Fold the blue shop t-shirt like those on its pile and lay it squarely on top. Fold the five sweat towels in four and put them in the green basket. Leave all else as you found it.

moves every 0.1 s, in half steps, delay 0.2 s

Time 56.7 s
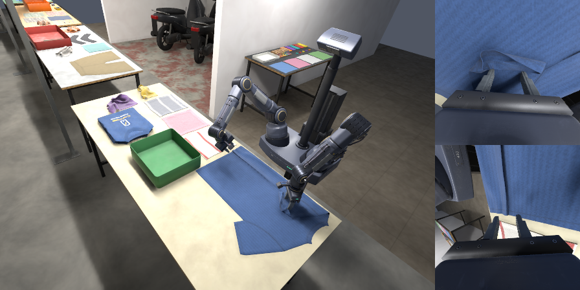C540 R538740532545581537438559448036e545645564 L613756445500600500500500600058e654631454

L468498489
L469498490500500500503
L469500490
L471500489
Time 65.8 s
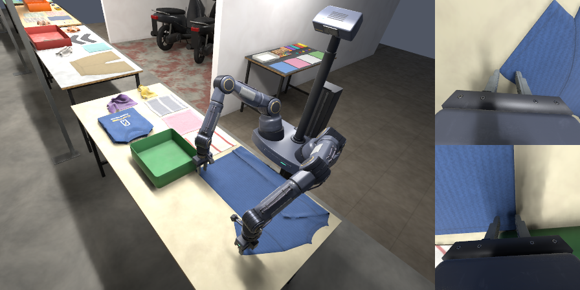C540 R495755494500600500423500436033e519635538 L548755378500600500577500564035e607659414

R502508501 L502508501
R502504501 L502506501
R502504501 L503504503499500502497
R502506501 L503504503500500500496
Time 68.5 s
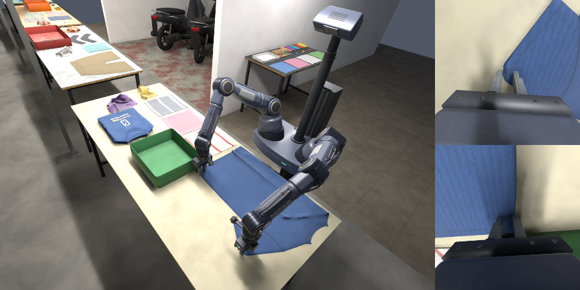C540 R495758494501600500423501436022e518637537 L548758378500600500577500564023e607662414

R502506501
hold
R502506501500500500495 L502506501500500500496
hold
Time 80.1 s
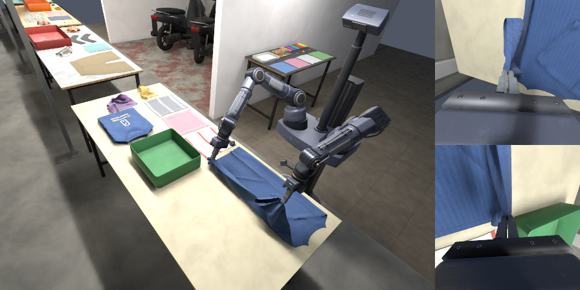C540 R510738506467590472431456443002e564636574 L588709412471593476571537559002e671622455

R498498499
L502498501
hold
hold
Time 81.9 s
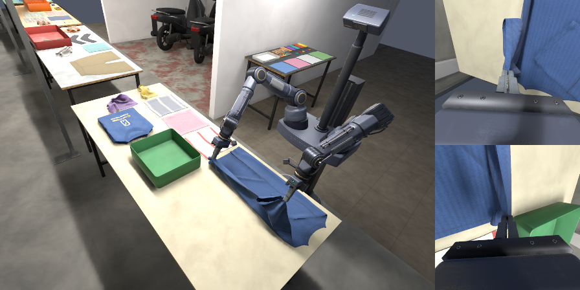C540 R511738508464588469432452444002e566635574 L592710415468591474570542558002e674620457

R515502510494500511500 L535508526492500509500
R517504511495500509500 L535510526492500509500
R520510511494500508500 L537514530492500509500
R517508514494500508500 L536518529492500509500
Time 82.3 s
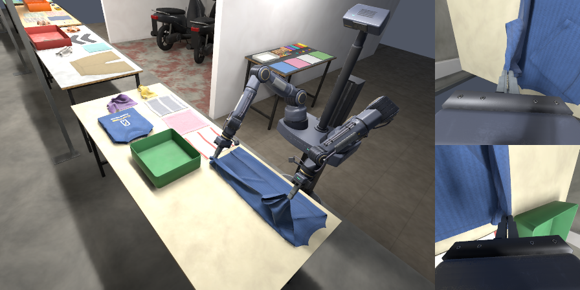C540 R513739509459585466435447446002e569630570 L597712419463588470568548556002e678614461

R517506511495500506500 L533520526494500508500
R513504513495500506500e550508417 L528522526495500506500
R507502513494502508500e549516421 L527522527495500506500
R508502509492502509500 L528524526494500508500e397500607
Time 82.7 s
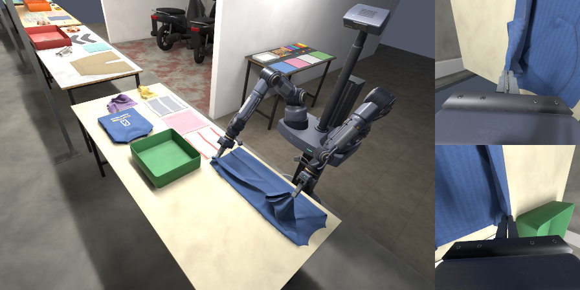C540 R517741512455581462438441449002e580627554 L605717426457583465564556553002e676608470

R510504510494500511500 L531524522491498508500e396516603
R510508510494500511500 L530526520490498510500e406532581
R510508510492500509500 L532532521490500510500e417544558
R512510510492500509500 L531538522491500511500e422554545
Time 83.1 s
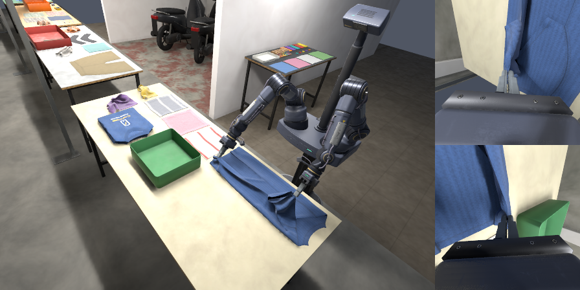C540 R519742514450576458442435452002e589630540 L611722431453579461561561551002e658608489

R512510510492500509500 L528538523491500511500
R511512509492500509500 L526538521491500511500
R511510509494500508500 L525538520491500511500
R509510508494500508500 L523538516492500509500
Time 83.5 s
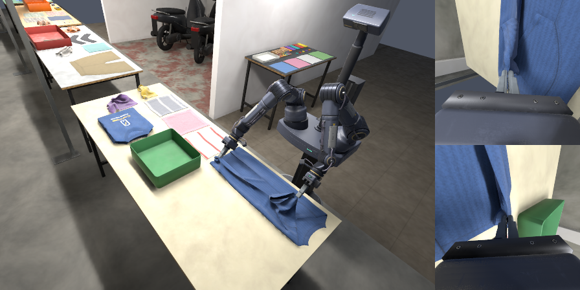C540 R521744516445570454446428456002e592635533 L617730436447573456556569546002e642618499

R509510508494500508500 L519536515494500508500
R508510506495500506500 L517534514494500508500
R508508506495500506500 L516532513494500508500
R506506505495500506500 L516530513495500509500
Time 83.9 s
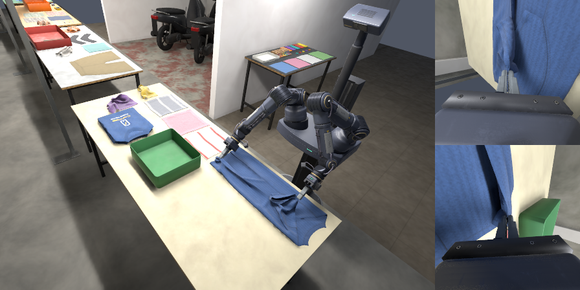C540 R522747517441565451450424459002e593641529 L621738439443566452551575542002e631631500

R506506505495500506500 L514526511494500508500
R505506504496500505500 L511524509495500506500
R505506504496500505500 L509522508496500505500
R505504504 L508516506
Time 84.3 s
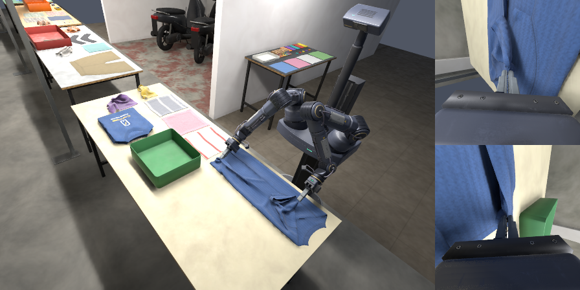C540 R523748518439560449453420462002e593645527 L624744442439561449547579539002e626643499

R503500503 L505506504499500502500
L502500501
hold
hold
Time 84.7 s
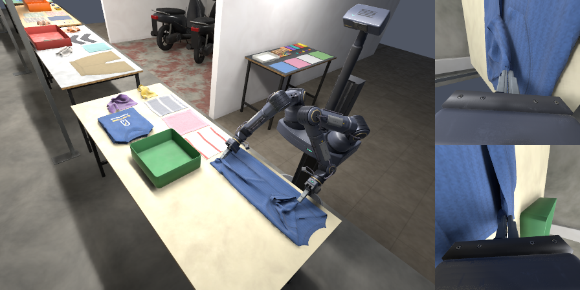C540 R524749518438559448455419463002e593647527 L625747442438559448545581538002e624649498

hold
R506500505 L506500505499500502500
R509500508499500502500 L511504509
R512502510497500503500 L512506510497500503500
R512502510 L512504510
R511502509499500502500 L514504509
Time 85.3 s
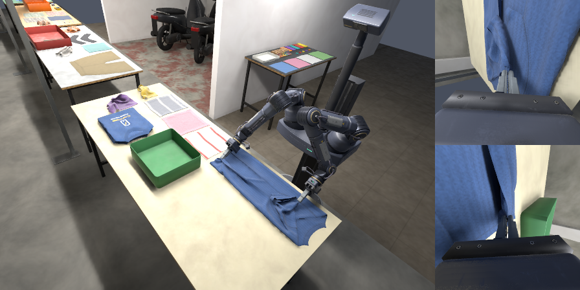C540 R525750519438558448455419463002e593647526 L626748443438559448545581537002e623650498

R511502509499500502500 L514504509499500502500
R511502512497500503500 L512504510497500503500
R510502510 L511504509
R508500506 L508502506
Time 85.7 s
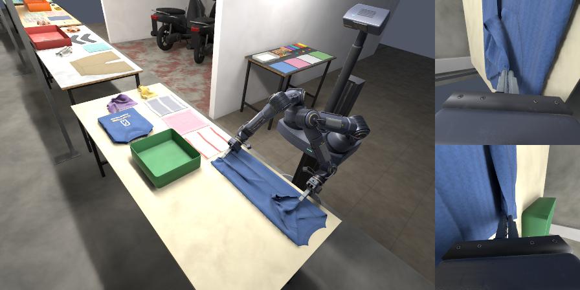C540 R527750521437557447456418464002e593649526 L628749445437557447544582537002e623653497

hold
R502498501
hold
hold
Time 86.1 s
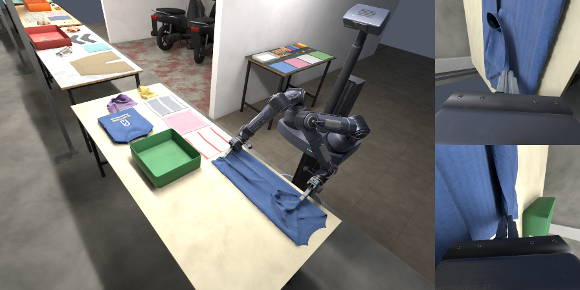C540 R528751522436556447457417464002e593650525 L630750446437556447543583536002e622656497

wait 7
R502498501502500501524 L502500501499500502524
hold
hold
hold
hold
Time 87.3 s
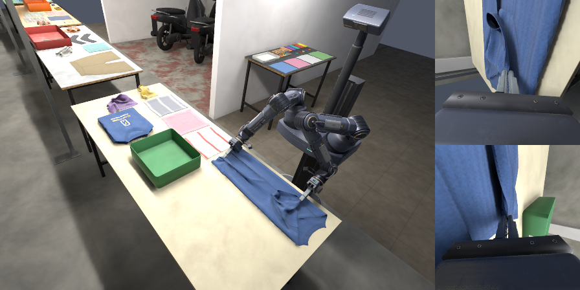C540 R528751522436556447457417464007e593650525 L630750446436556447543583536004e622656497

hold
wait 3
R506500502 L505500504501500498500
R511500506500500497500 L508500509503500497500
R511500509501500496500 L511500512503500497500
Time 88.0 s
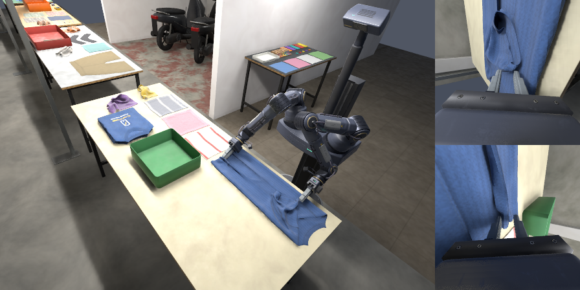C540 R528751522436556447457417464026e593650525 L630750446436556447543583536026e622656496

R512498510504500495500 L511500512503500497500
R512498510505500497500e508496496 L511500512504502495500
R515498510504500495500 L513498513504500495500
R514498511504500495500 L514496511504500495500
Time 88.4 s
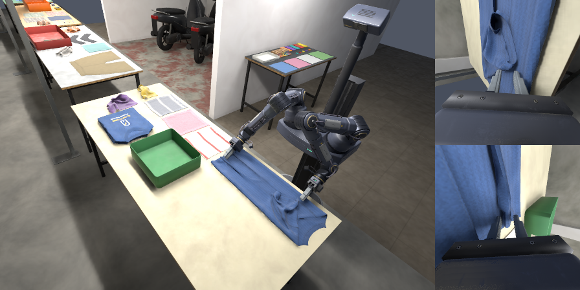C540 R530751524438559448455419462026e593649526 L631750449438559448545581537026e622656497

R514494511504500495500 L514494511505500497500
R516492513504500495500 L516492508504500495500
R517490514505500494503 L519490508505500494504
R516486515509500489500 L519486508509500489500
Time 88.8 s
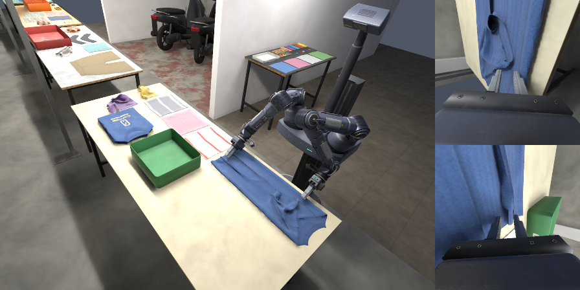C540 R533751526440562450453421460026e595647526 L634750451440562450548579540026e622653497

R516482515514500483506 L522480508514500483506
R515478517518500478500 L525478505518500478500
R516476518519500477508 L526474500519500477500e539412506
R515474520519500477500 L528470497519500477500e550408502
